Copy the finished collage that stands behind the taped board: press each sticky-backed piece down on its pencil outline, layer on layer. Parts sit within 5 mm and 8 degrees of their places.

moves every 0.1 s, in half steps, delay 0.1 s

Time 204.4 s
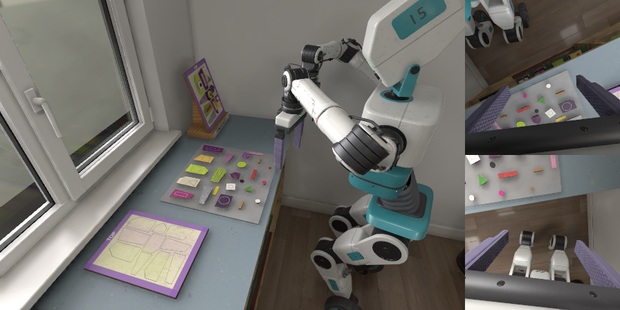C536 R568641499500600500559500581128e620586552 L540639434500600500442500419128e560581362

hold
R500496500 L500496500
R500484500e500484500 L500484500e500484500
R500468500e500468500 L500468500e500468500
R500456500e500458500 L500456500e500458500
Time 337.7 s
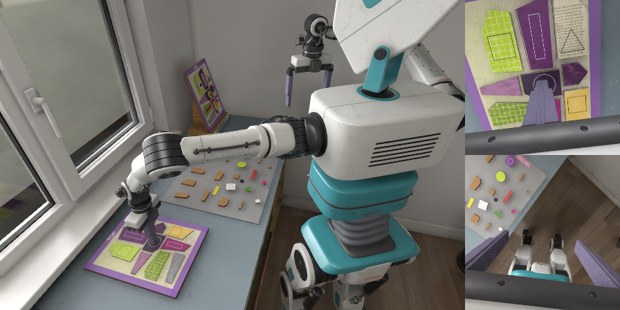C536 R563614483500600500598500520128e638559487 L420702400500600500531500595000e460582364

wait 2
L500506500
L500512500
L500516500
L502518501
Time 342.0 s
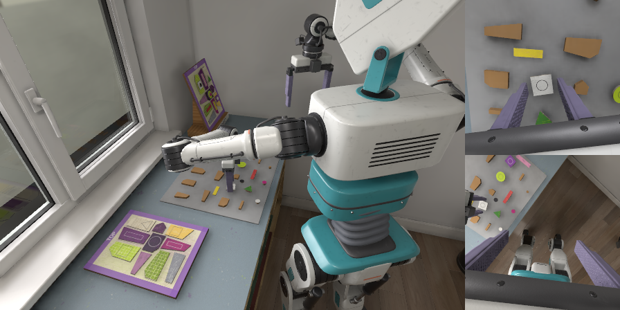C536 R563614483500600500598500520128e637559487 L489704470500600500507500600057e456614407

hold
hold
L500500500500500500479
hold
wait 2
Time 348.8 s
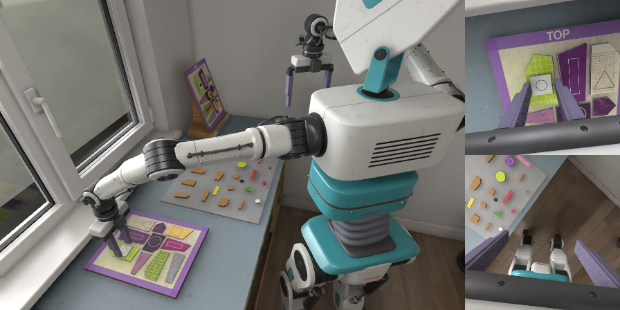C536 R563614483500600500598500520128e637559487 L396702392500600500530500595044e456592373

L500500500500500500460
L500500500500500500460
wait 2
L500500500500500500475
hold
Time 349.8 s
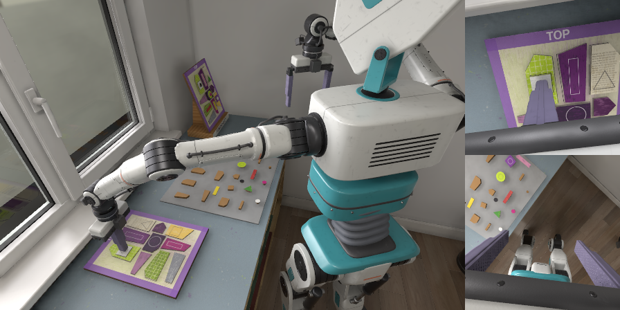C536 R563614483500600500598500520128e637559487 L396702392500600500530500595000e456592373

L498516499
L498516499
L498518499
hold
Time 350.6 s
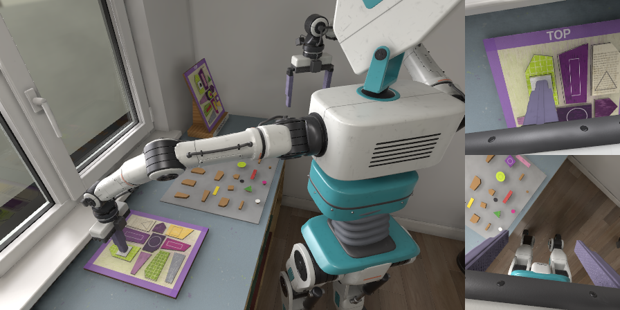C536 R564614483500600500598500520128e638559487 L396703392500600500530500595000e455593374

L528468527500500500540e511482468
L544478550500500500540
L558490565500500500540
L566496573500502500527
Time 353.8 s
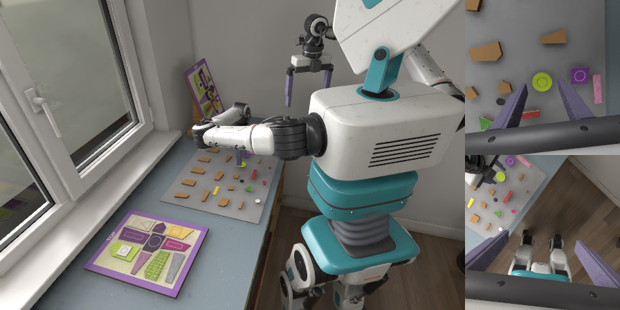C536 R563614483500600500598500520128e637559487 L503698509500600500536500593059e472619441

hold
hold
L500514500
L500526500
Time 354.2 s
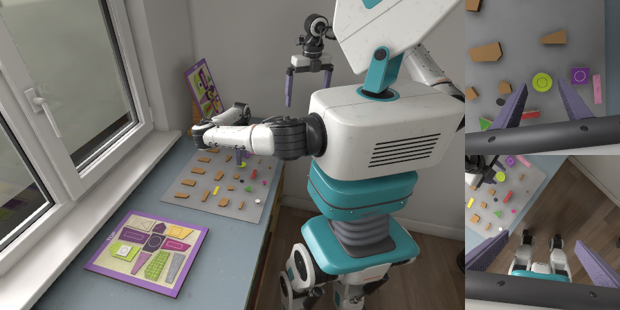C536 R563614483500600500598500520128e637559487 L502698509500600500536500593059e472619441

L500528500
L500522500
L500514500
L500508500
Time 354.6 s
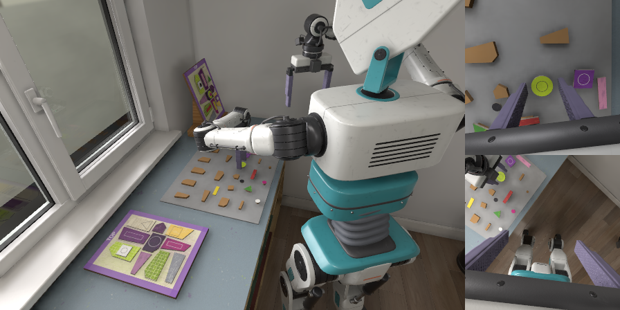C536 R563614483500600500598500520128e637559487 L503704509500600500536500593059e473621441

hold
hold
L500500500500500500479
hold
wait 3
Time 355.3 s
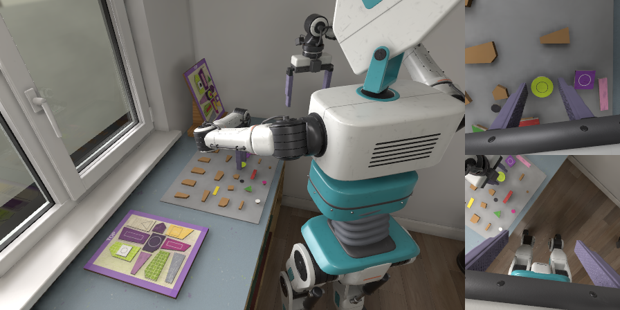C536 R563614483500600500598500520128e637559487 L502705509500600500536500593059e474622441

hold
hold
L500498500500500500496
hold
hold
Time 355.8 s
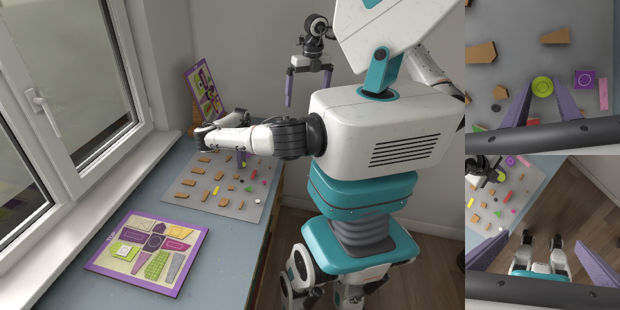C536 R563614483500600500598500520128e637559487 L503705509500600500536500593041e474622441

hold
L500484500
L499468498
L489464486501502498500
L479468471498504499500
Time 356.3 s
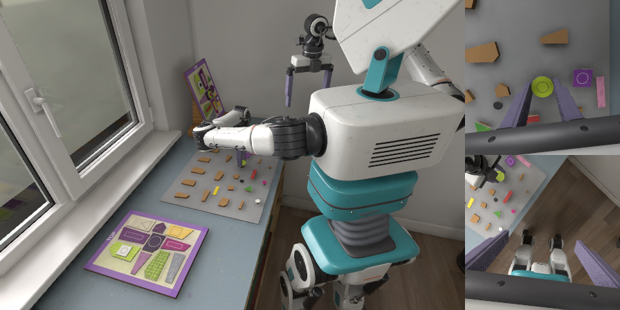C536 R563614483500600500598500520128e637559487 L502701509500600500536500593041e473620441

L463470450498508499500
L447472430500510500500
L440474420500512500500
L439476418498512499500
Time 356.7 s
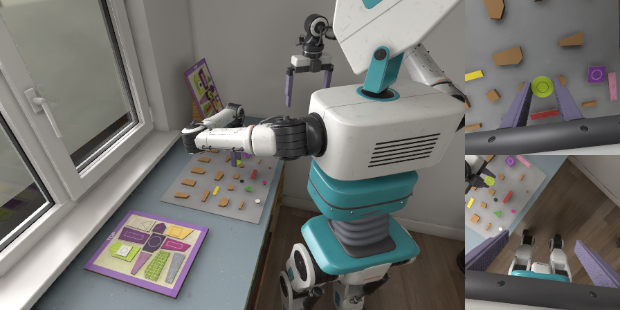C536 R563614484500600500598500520128e638559487 L494694498500600501541499591041e464616430

L437480417498512499500
L437482417498512499500
L437484415498510499500
L437488415498510499500
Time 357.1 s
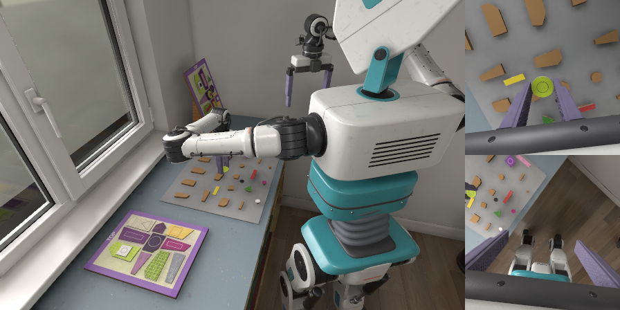C536 R563614483500600500598500520128e638559487 L480689480500600501549499587041e455609410

L437490417500512500500
L437494417498512499500
L437498415498510499500
L437502415500510500500
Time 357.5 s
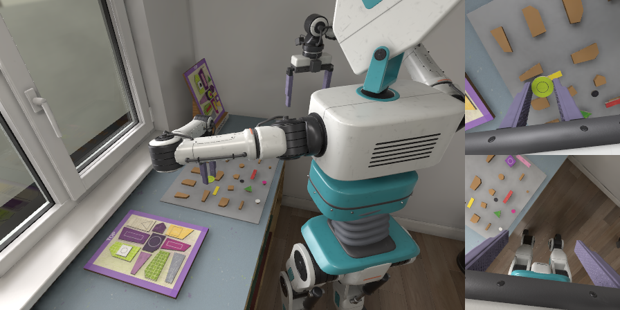C536 R563614483500600500598500520128e638559487 L466687461500600500557500582041e453600389

L435504414500512500500
L435508414498512499500e517466434
L437512417498512501500
L437516417500512500500
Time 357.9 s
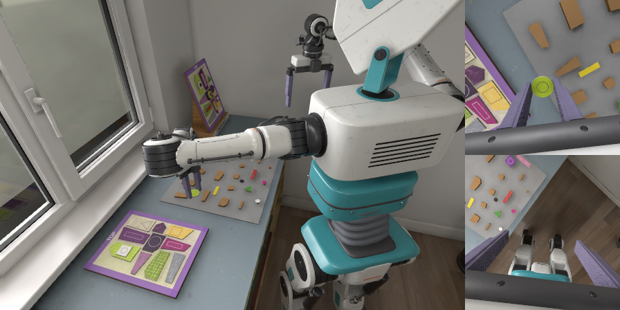C536 R563614483500600500598500520128e638559487 L452688442501600500564500577041e456590373

L437518417500512500500
L437520417499510502500
L439524418499510502500
L439526418500512500500
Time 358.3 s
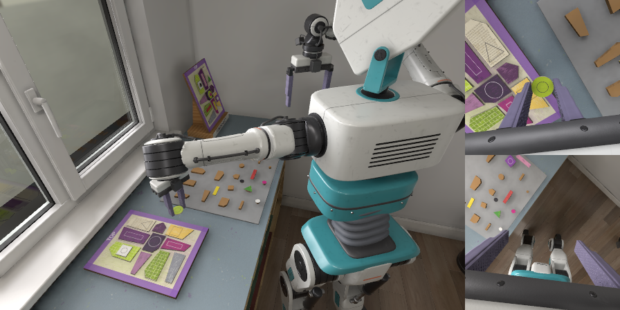C536 R563614483500600500598500520128e638559487 L438692423500600500570500572041e460584364

L441524422500512500500e510500480
L445522430499510502500
L458518444499508502500
L471512462500506500500
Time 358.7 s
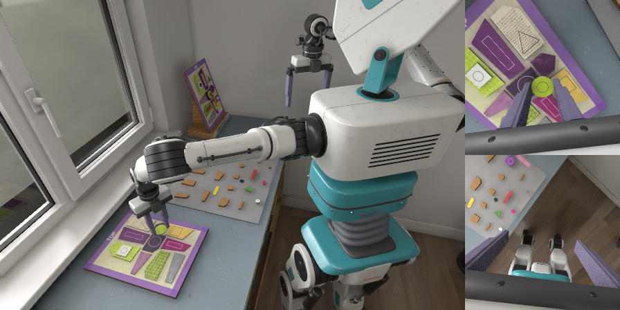C536 R563614483500600500598500520128e638559487 L424697406500600500576499566041e462583360

L487506482
hold
hold
L499500502
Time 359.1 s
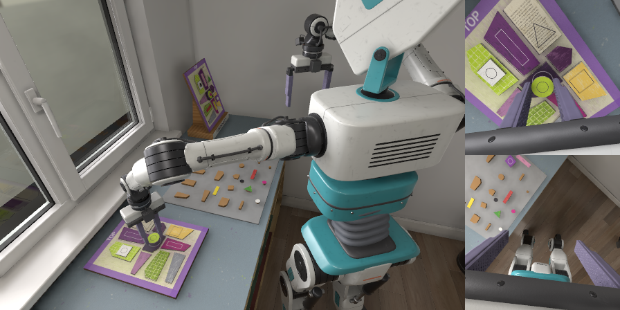C536 R563614483500600500598500520128e638559487 L421699400500600501577499564041e462584359

L499502502
L499514502
L499524502
L498522501
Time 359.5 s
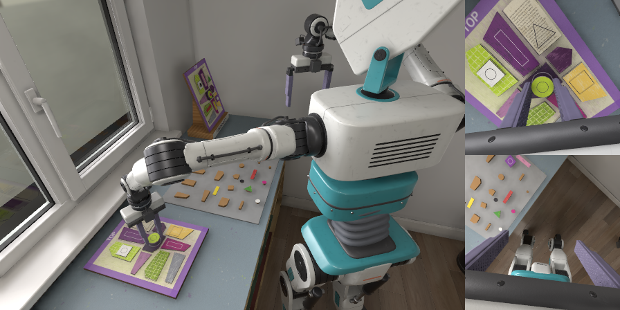C536 R563614483500600500598500520128e637559487 L421700401500600501577499564041e461584360

L498514501
L500508500
L502504499500500500510
L501502498500502500505
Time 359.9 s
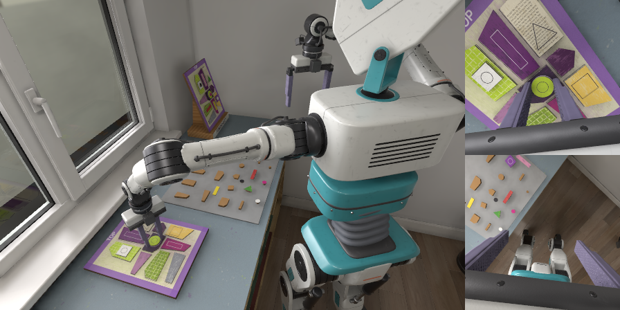C536 R563614483500600500598500520128e637559487 L420704401500600501577499564041e460586362

hold
L500502500
hold
hold
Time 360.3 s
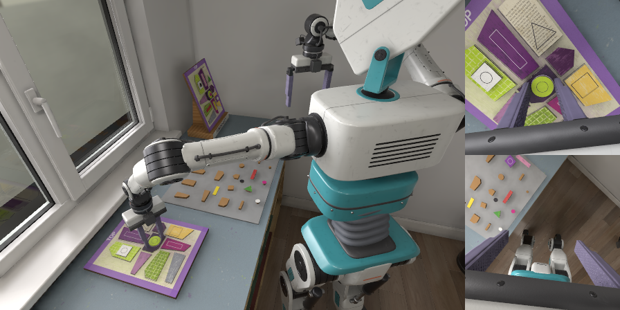C536 R564614483500600500598500520128e637559487 L420704401500600500578500563046e460586362

hold
hold
L500492500
L500484500
L500486500
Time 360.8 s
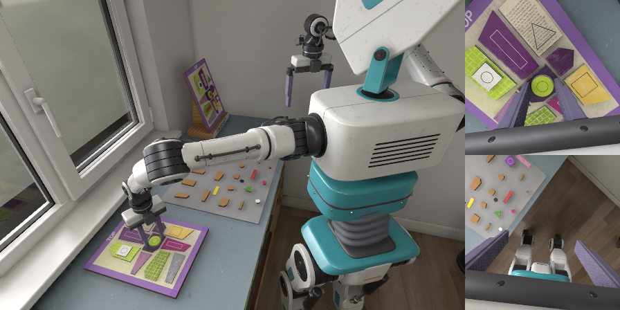C536 R563614483500600500598500520128e637559487 L420703401500600500578500563046e460586362

hold
hold
L500500500500498500460
L500500500500498500460
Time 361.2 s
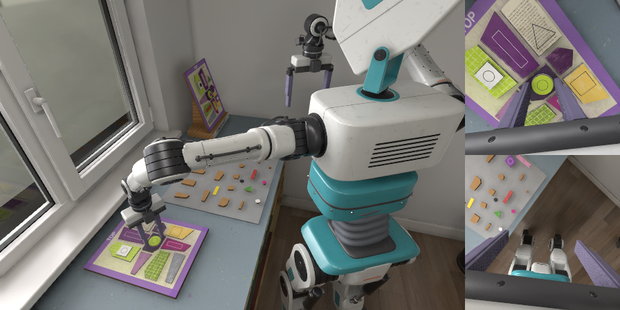C536 R563614483500600500598500520128e637559487 L420702401500600500578499563046e461585361

L500500500500500500460
hold
L500500500500500500460
hold
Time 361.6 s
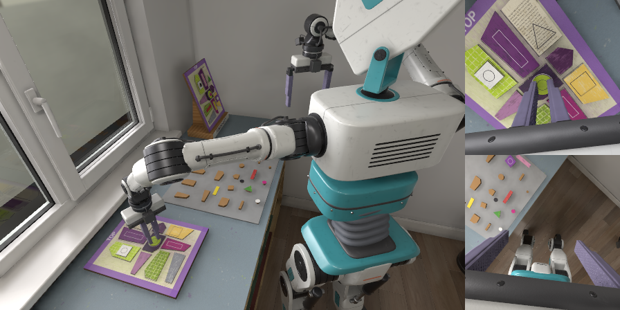C536 R563614483500600500598500520128e637559487 L420702401500600500577499563008e461585361

hold
hold
L500502500
L500506500
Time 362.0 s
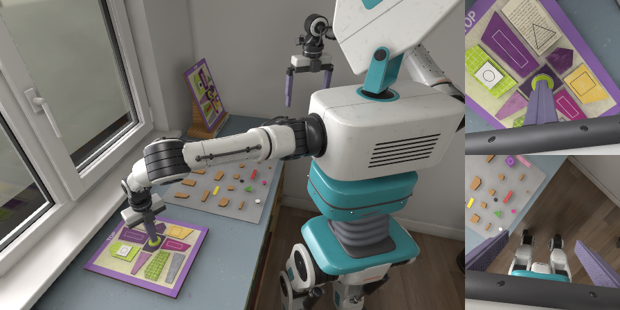C536 R563614483500600500598500520128e637559487 L420702401500600500577499563000e461585361

L500512500
L500516500
L500516500
L500516500
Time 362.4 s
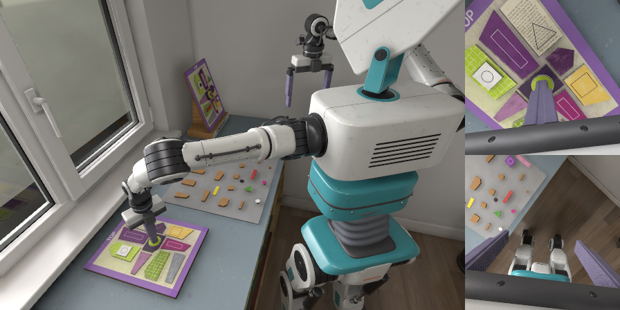C536 R564614483500600500598500520128e637559487 L420703401500600501577500564000e460585362

hold
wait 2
L500500500
L501482502500502500540
L510470515500506500540
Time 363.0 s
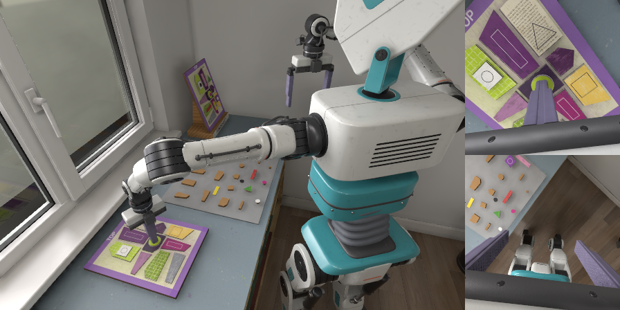C536 R564614483500600500598500520128e638559487 L420703401500600500577500563000e460585362

L524470532500510500540e505494491
L540480557500516500540e497504503
L552490578500520500540e491506516
L560494586500524500537e486512525
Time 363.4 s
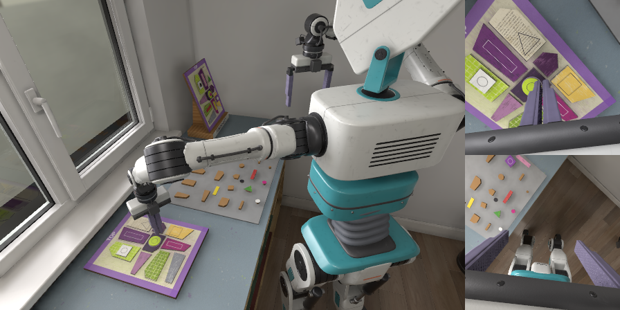C536 R563614483500600500598500520128e637559487 L426697409500600500582500557015e461584361

L562496589500524500500
L562496589500524500500
L562498589500524500500
L564498589500524500500
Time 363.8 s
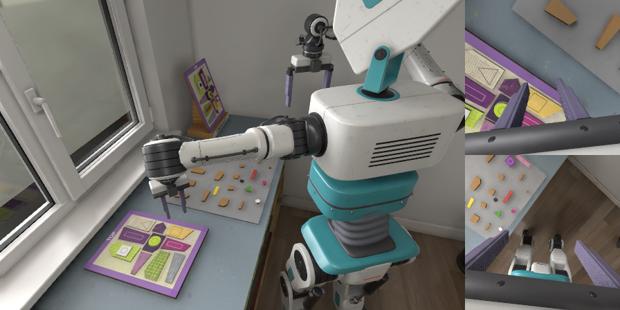C536 R563614483500600500598500520128e637559487 L439696428500600500591500541052e458588368

L564498589501524498500
L562498589501524498500
L562498589500524500500
L561498591500524500500
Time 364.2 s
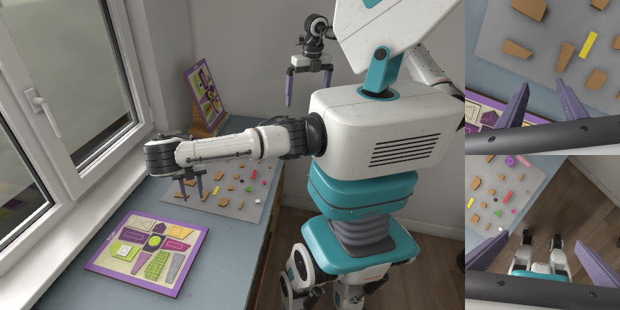C536 R563614483500600500598500520128e637559487 L453696448500600500597500523052e454595381

L562500589502524501500
L562502589502524501500
L562502589500524500500
L562502589501524498500e515528592
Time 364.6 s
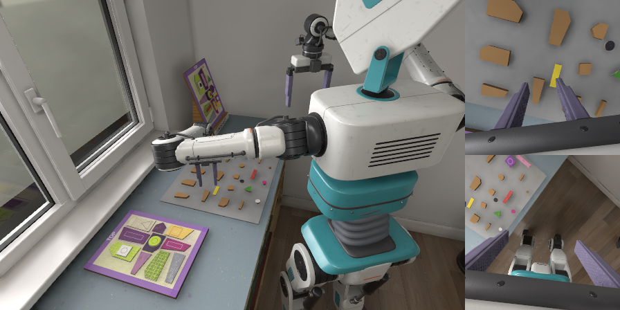C536 R563614483500600500598500520128e637559487 L467695468500600500600500505052e453604398

L562502589501524498500
L562502589502524501500
L562504589502524501500
L562504589500524500500
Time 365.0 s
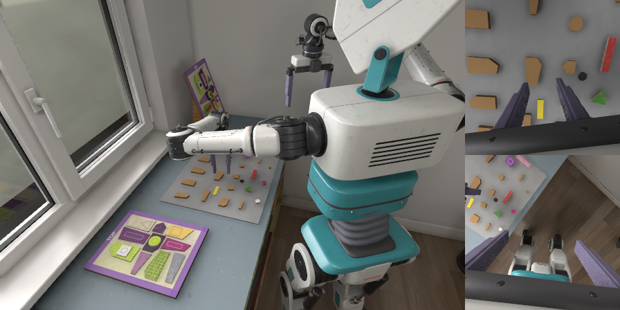C536 R563614483500600500598500520128e637559487 L481696488500600500599500486052e458611419

L564506589500524500500
L562506589502524501500
L560504588502524501500
L559504584502524501500
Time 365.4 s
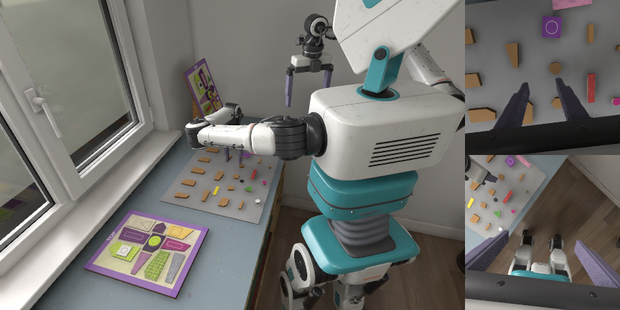C536 R563614483500600500598500520128e637559487 L495697508500600499595499467052e470615439

L554504578502522501500
L541504560502516501500
L528504541502510501500
L512502522
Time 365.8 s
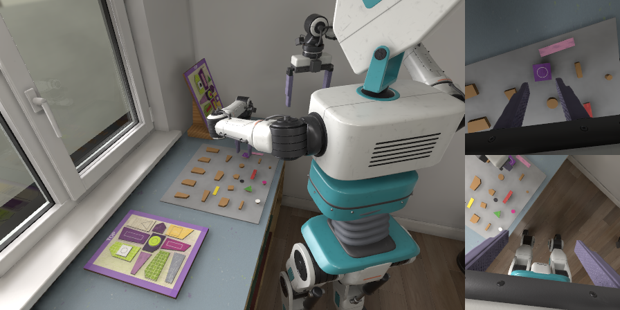C536 R563614483500600500598500520128e637559487 L507698525500600499588499453052e485617454

L504500507502502501500
L500500500
hold
hold
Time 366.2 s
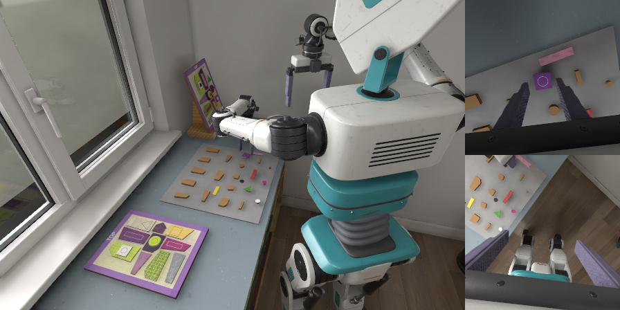C536 R563614483500600500598500520128e637559487 L509698527500600500587500450052e488617457

hold
L500512500
L500524500501498498500
L500528500
